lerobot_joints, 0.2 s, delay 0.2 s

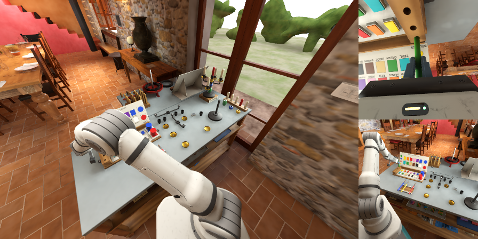R joints -59 50 84 -75 26 101, 530 590 123, 66 26 -70, -37 93 0, 14. Torso joints 448. Base. Camera 5 138 745, 72 -11 -68, -15 -99 0
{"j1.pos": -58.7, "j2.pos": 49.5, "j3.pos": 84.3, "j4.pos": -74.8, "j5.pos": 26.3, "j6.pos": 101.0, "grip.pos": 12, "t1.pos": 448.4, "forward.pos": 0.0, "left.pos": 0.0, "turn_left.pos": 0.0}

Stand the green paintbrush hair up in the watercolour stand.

{"j1.pos": -58.7, "j2.pos": 50.6, "j3.pos": 84.1, "j4.pos": -76.4, "j5.pos": 26.1, "j6.pos": 102.7, "grip.pos": 0, "t1.pos": 448.3, "forward.pos": 0.0, "left.pos": 0.0, "turn_left.pos": 0.0}
